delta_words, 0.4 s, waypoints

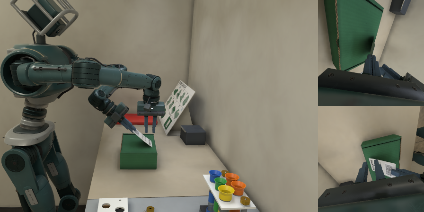R -20 383 1098, 0 99 12, -100 1 -9, 20. L -97 404 1152, 76 65 -1, 65 -76 5, 0. Base. Camera 1403, 1 24 97, 100 -5 0

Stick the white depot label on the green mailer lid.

R left 6 down 45 away 57 tipnear 7 tipright 1 L left 18 down 36 tipaway 0 open 1 B500500500
